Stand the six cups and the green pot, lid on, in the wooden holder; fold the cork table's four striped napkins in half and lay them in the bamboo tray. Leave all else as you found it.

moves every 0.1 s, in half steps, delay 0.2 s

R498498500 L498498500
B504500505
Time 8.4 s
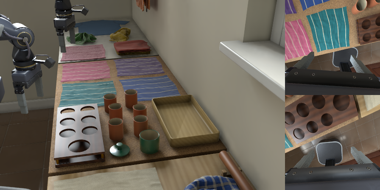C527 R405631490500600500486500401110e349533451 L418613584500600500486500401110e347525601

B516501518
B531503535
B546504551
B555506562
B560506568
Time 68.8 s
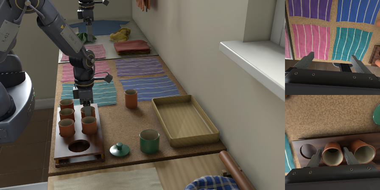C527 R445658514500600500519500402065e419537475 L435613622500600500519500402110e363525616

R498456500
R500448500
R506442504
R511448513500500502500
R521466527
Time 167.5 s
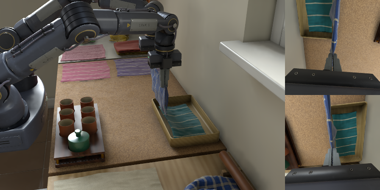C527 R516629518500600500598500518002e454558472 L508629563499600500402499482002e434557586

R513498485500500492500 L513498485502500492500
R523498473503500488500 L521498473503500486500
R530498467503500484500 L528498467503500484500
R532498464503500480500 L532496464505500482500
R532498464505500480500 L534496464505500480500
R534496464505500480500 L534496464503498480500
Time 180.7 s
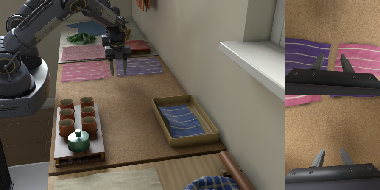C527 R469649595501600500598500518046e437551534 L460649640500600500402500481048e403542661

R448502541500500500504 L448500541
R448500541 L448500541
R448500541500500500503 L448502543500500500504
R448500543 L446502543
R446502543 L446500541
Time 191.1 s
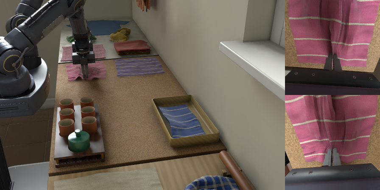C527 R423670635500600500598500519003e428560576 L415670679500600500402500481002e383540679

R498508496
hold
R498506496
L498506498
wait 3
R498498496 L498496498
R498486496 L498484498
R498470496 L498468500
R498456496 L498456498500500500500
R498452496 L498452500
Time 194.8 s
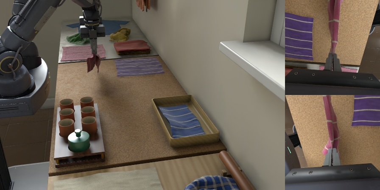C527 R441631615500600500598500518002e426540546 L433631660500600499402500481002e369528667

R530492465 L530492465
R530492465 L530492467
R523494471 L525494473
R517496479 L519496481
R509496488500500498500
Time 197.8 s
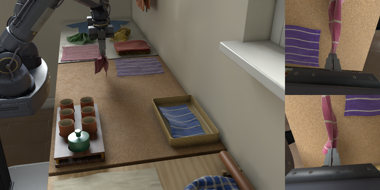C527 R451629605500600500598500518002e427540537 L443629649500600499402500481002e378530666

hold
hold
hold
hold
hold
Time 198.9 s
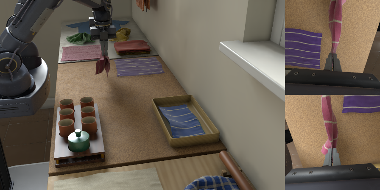C527 R455629600501600500598499518002e427539535 L447629645500600499402500481002e381530665

R534498452 L534498452
R534498452500500498500 L534498452500500498500
R534498454500500496500 L534498454
R534498454 L534498454500500496500
R534498454 L534498452
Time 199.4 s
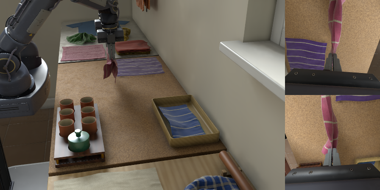C527 R464629588502600500598498518002e426539527 L457629632502600500402502481002e391533661

R536496452500500498500 L536498452
R534496452 L534498454500500498500
R536498452500500498500 L534498454
R534498452500500498500 L534498452500500496500
R534498454500500496500 L534498452
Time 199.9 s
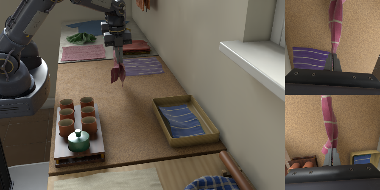C527 R474628576504600500598496518002e426539520 L466628620504600500402504481002e400537654

R534496454 L534498454
R536496454e505512474 L534498454502500498500
R536498454500500498500 L534498454502500496500
R532500456 L532498456
R526498463500500498500 L528498463
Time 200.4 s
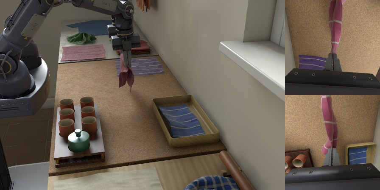C527 R483628564506600501598494518002e426541514 L475628607505600501402506481002e409541646

R519498473 L519498475
R509498486500500498500 L509498486
R500498496
hold
hold
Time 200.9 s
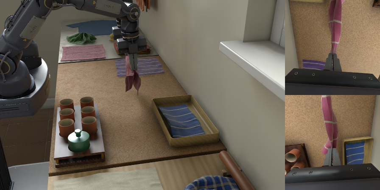C527 R489628556507600501598493518002e426542510 L481628600506600502402506482002e414545640

hold
hold
R498498502 L498498502
R498498504 L498498504
hold
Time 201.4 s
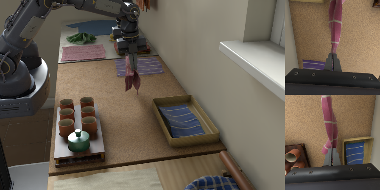C527 R489628556507600501598493518002e426542510 L481628600506600502402507482002e414545640

hold
hold
B500499500
B500493500
B500482500
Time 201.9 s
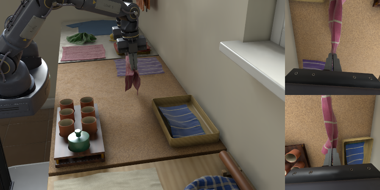C527 R489628557507600501598493518002e426542511 L481628601506600502402507482002e414545640

B500468500
L498500494 B500455500
B500445500
B500438500
B501434499
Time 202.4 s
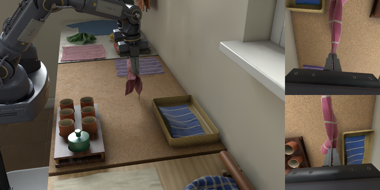C527 R491628543507600501598493518002e428542499 L483628587506600501402507482002e416545628

B501436499
B500441500
R498498506500500500500 B500447500
B500457500
B500470500
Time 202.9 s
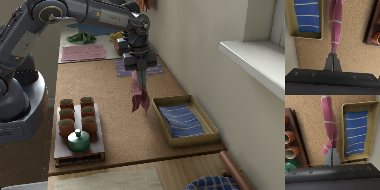C527 R497628510507600501598493518002e434542467 L489628554506600502402507482002e422545597

B500484500
hold
hold
hold
hold
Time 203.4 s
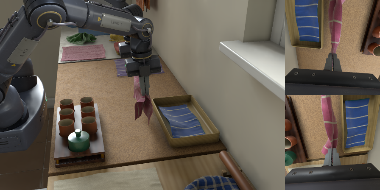C527 R499628500507600501598493518002e437542454 L491628544506600502402507482002e424545583

hold
hold
hold
R508498500500500496500 L508498500500500496500
R518498499500500492500 L518498499500500492500
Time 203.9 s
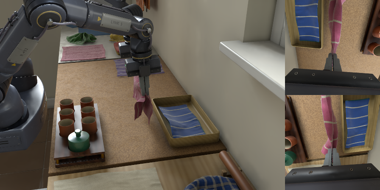C527 R499628500507600501598493518002e437542454 L491628544506600502402507482002e424545583

R532500496502500490500 L532498498503500488500
R540500496503500486500 L540500496503500486500
R546500494503500484500 L546500494503500484500
R546498496503500484500 L546498496503500484500
R546498496503500484500 L546498496503500484500
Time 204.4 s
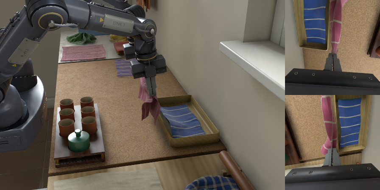C527 R507628499515599502597485518002e438543454 L499628543515599503403515482002e426546581

R546498496503500482500 L546498496503500484500
R546498496505500482500 L546498496505500482500
R546498496505500482500 L546496498505500482500
R546498498503500482500 L546498498503500482500
R546498498503500482500 L546500500503500480500
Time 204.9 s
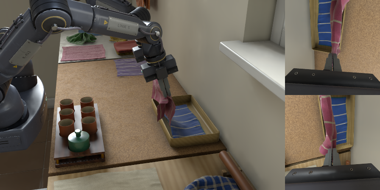C527 R519628498529596506594470517002e440545454 L511628542529596506406529483002e429549577

R546500502503500480500 L546500502503502478500
R546500502505500478500 L546500502503502478500
R546500504505500478500 L546500502505500478500
R544500504505500478500 L544500504505498478500
R540502506503500478500 L540500506505500478500
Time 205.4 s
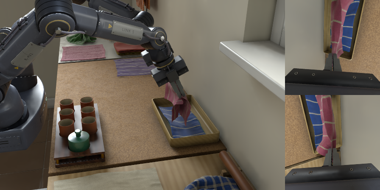C527 R532629498545589509587454516002e442548455 L524629542545589508412546484002e431552573

R538502508503500476500 L538502510503500476500
R536502510505500476500 L536504510503500476500
R534502508505500476500 L532504508503500478500
R530504507503500478500 L528504505505500478500
R524508507503500480500 L524508505505500480500
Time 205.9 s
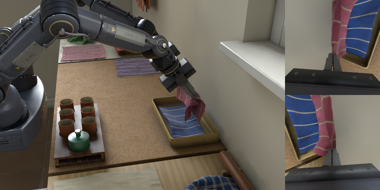C527 R543630499561578512577438514002e445549457 L535630543561578511423562486002e432554569

R520520507503500488500 L520520507503500488500
R516530505 L516530507
R512530503 L512530505
R504522502 L504524502
R498510502 L500510502
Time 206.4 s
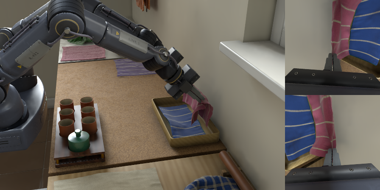C527 R549635500569571513570429513002e447551463 L541635544569571513430570487002e434558564

hold
hold
hold
hold
hold
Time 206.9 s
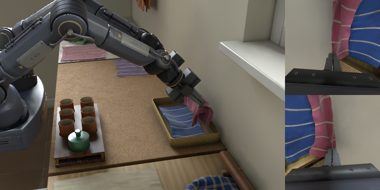C527 R549637500569571513570429513002e449553464 L541637544569571513430571487002e435560563

hold
hold
hold
R494496500500500502500 L492496500500500502500
R490492498498500506500 L488492499498500506500
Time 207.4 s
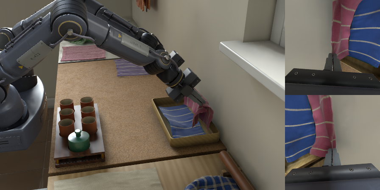C527 R549637500569571513570429513002e449553464 L541637544569571513430570487002e435560563

R484488495497502512500 L484488499497500512500
R480484497497500516500 L480486499497500516500
R478484497497500518500 L476484497497500518500
R474486495495500518500 L474484497497500518500
R472488495495500518500 L474486497495500518500
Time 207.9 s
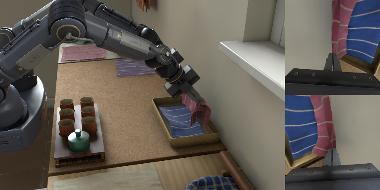C527 R546635499563577512576436514002e448553460 L538635543563577512424564486002e435559566

R472488497497500518500 L472488497495500518500
R474490497497500518500 L474492497497500518500
R476496497495500518500 L476496497497500518500
R478498497495500518500 L476498497497500518500
R476500497497500518500 L474500497495500518500
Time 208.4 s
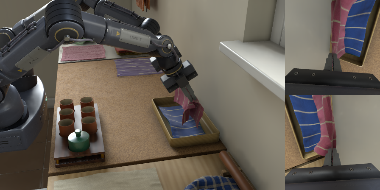C527 R540633498549586509585450515002e447553457 L532633542549586509415550485002e435558570

R474498495497500518500 L474500497495500518500
R472500495495500518500 L472500497497500518500
R472500497495500518500 L472500497497500518500
R472500497495500518500 L472502497497500518500
R472500497497500518500e508512498 L472500497497500518500
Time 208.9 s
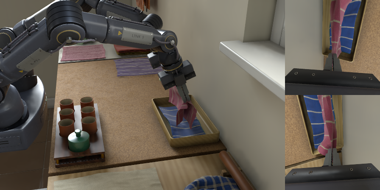C527 R534633497535594506592465517002e448554457 L526633541535593506408535483002e436560571

R472500497497500518500 L470500495495500518500
R472502495497502518500 L472500497495500518500
R470500497495500518500 L472500497497500518500
R472498497495500516500 L472500497497500518500
R472498495495500516500 L470500495497500518500
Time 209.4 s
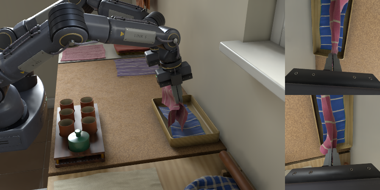C527 R527634496519598504597480517002e449555457 L519633540519598503404520482002e437562571

R476500497497500514500 L476498497497500514500
R482500497497500512500 L482498497498500510500
R490498500
L494500502
hold
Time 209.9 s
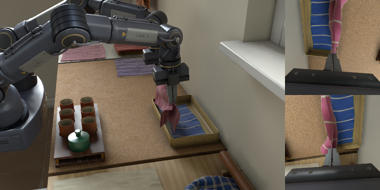C527 R522634495507600501598493518002e450556458 L514633539507600501402507482002e439564571

hold
hold
hold
hold
hold
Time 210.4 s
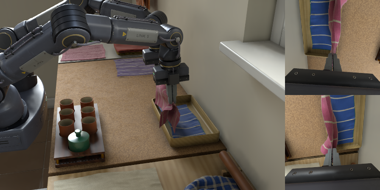C527 R522634495507600501598493518002e450557458 L514634539507600501402507482002e439564571

hold
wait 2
R498502500 L498502502
R500506502 L500506502
R504510502 L504510502
R506512502 L506512502
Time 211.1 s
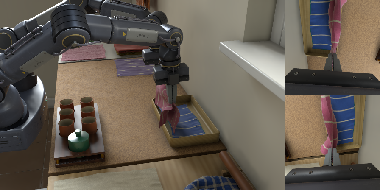C527 R522634495507600501598493518002e450557458 L514634539507600501402507482002e439564571

R506512502 L506512504
R506512502 L506512504
R508510502500500498500 L510512504500500498500
R512508503502500496500 L512510505
R514506505502500494500 L514506505500500496500
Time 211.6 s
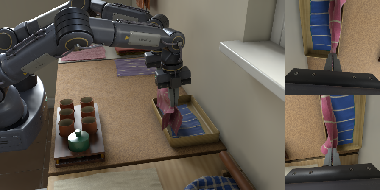C527 R524637495507600501598493518002e452559459 L516637539507600501402507482002e440568570

R514506505500500494500 L514506505502500494500
R514506505500500494500 L514504505502500492500
R514504505500500494500 L514504505500500492500
R514506503500500494500 L512506505500500494500
R514506505500500494500 L514508505500500494500
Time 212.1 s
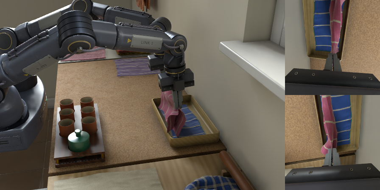C527 R528639496511599502598489518002e453561460 L520639540511599502402511482002e441571569

R512508505502500494500 L512510503502500494500
R512510505502500492500 L512510505502500494500
R512510503500500492500 L510510502500500492500
R512510503500500494500 L510510504500500492500
R510510502500500494500 L510510504500500494500
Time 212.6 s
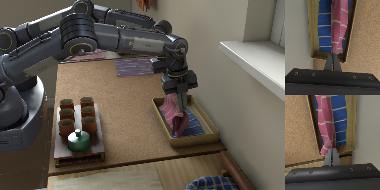C527 R532642497516599503597483518002e454563460 L524642541516599503403516482002e442573568

R510510502502500494500 L510510504500500494500
R508508502502500494500 L508508504
R506504502 L504504502502500496500
R500502502 L502502502
hold
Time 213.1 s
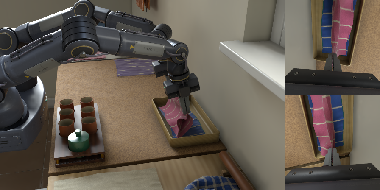C527 R535645497522598505596478517002e455564461 L527645541521598503404522483002e442574568

hold
hold
hold
R502502502500500498500 L500502502500500498500
R506506502500500496500 L504506502500500496500
R508512502500500494500 L508512504500500494500
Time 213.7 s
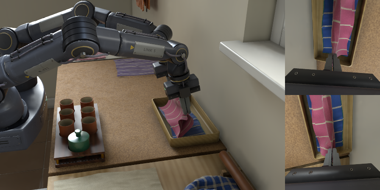C527 R536645497522597505596477517002e455565461 L528645542522597504404523483002e443574568

R512514503500500492500 L510514504500500494500
R514516505500500492500 L512516505500500492500
R514516505500500492500 L512516503500500492500
R512516505500500490500 L512516503500500492500
R512516503500500490500 L512518503502500492500
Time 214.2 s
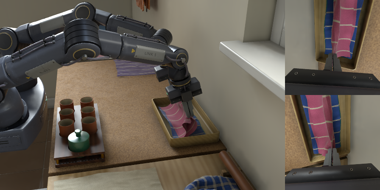C527 R539649498527596505594472517002e456567461 L531649542528596505406528483002e443576568

R514516503502500490500 L512518505502500490500
R514516505502500492500 L512516505503500488500
R512516505502500490500 L512516505501500488500
R512516505503500488500 L512516505500500490500
R512518503503500488500 L514518505502500490500
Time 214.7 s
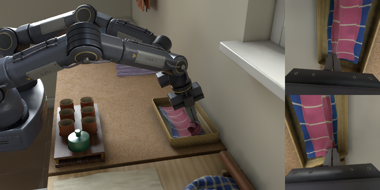C527 R543654499535594506592465517002e458569462 L535654543535593506408536483002e444577567

R512516503500500490500 L514516503502500490500
R512516503500500490500 L512516503502500490500
R512516505502500490500 L510516504502500490500
R512516505502500490500 L512516505502500490500
R512516505500500490500 L510516502500500490500
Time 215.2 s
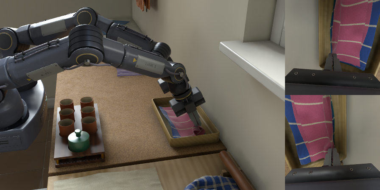C527 R547659499543590508588456516002e458571462 L539659544543590508411544484002e444580567

R510514504500500492500 L508514502500500492500
R506510502500500494500 L506510504500500494500
hold
hold
hold
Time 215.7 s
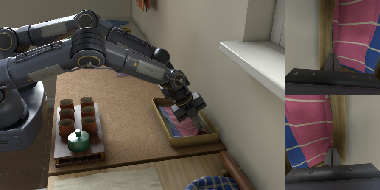C527 R550663500549587509585450516002e460573463 L542663544549587508415549484002e445582566

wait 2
R494492500500500502500 L494494500500500502500
R490488500500500504500 L488488499500498504500
R484480499500500508500 L482480499500498508500
R478476499497500512500 L478474501499500512500
R476472499497500514500 L478472501497500512500
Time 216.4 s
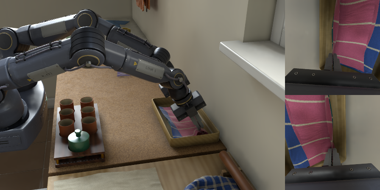C527 R549662500547588509586452516002e459573463 L540661544547588509414548484002e444581566

R478472501497500512500 L476472501497500512500
R478470499497500512500 L476474499497500512500
R478472499498500510500 L476472497500500510500
R476472499497500512500e496496494 L478472497498500510500e500496508
R476472497497500512500 L476472497497500512500
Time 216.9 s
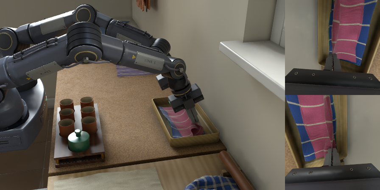C527 R544655499538592507591462517002e458569462 L535655544538592507409538483002e443577567

R478472495497500512500 L478472501497500512500
R478472497498500510500 L476470497498500510500
R478472499498500510500 L476472497498500510500
R478472497498500510500 L476474497497500512500
R478472497497500512500 L478472497497500512500
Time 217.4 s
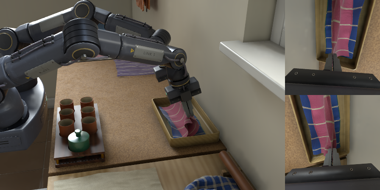C527 R538648498528596505594471517002e456566460 L530648543529596505406529482002e442574569

R478472497497500512500 L478472497500500510500
R476472497497502512500 L476472497498500510500
R474472495497502512500 L474474495497500512500
R472476497498500510500 L474476497497500512500
R472478497498498510500 L472478497498500510500
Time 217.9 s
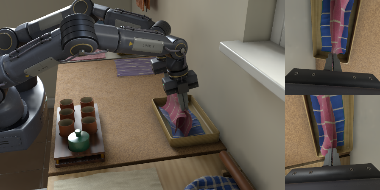C527 R533641497519598503597481517002e455563461 L525641541519598504404519482002e441571569

R470480497498500510500 L468480496498500510500
R468482494500500510500 L466484496500500510500
R468490494500500508500 L468492494500500508500
R472500495498500508500 L472498495498500508500
R484506499 L484506497
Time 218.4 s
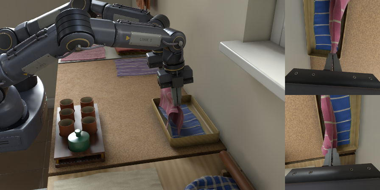C527 R526637496510599502598490518002e452560460 L518637540510599503402510482002e440568570

R494512502 L494512502
L498510502
R498502500
hold
hold
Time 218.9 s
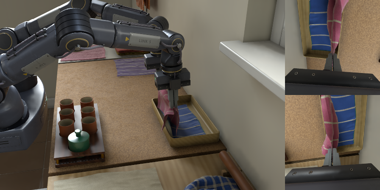C527 R523639496507600501598493518002e452559459 L515639540507600501402507482002e440567571

R502500502 L502500502
R508502502500500498500 L508502504500500498500
R514504505500500496500 L514504505500500496500
R516506505502500494500 L516506507502500494500
R516508505502500492500 L518508507502500492500
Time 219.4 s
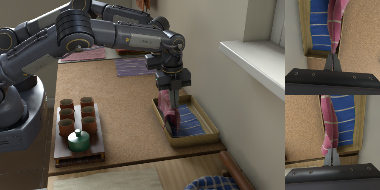C527 R525639496508600501598492518002e453560460 L517639540508600502402508482002e440568570

R516510503500500492500 L518510507
R516512505500500492500 L518510507500500494500
R514514505500500494500 L516512507500500492500
R514514503502500494500 L514514505500500492500
R512514503502500494500 L512516505502500494500
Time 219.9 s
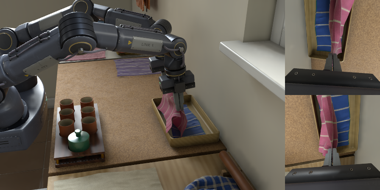C527 R530642497514599503597486518002e454562460 L522642541513599503403513482002e442572569

R512516503500500492500 L512516505502500494500
R510516502500500492500 L514514503500500492500
R510516504500500492500 L512516505500500492500
R510516504502500494500 L512518505500500494500
R508516504502500494500 L510516504502500494500
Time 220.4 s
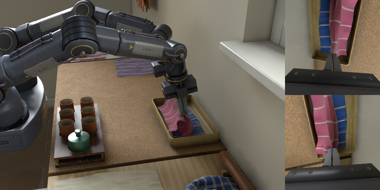C527 R533646498520598504596480518002e455564461 L526646542519598503404520482002e442574569

R510516502500500492500 L512516505502500492500
R508518502500500492500 L510516502502500492500
R508516502500500492500 L510518502500500492500
R510516502502500494500 L510518502500500492500
R510516502502500492500 L510516504500500492500
